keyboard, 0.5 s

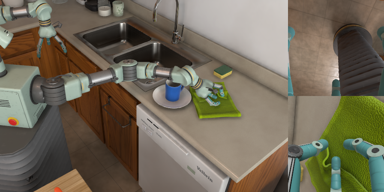R 379 891 1104, 76 64 12, -64 77 -9, 32, tips 0 -24 147, 20 12 147, -21 12 146. L -516 806 1421, 0 100 0, 99 0 -12, 142, tips 0 82 147, 71 -41 147, -71 -41 147. Camera 936, 1 62 78, 100 -1 0

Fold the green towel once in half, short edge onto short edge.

R> f7 w51
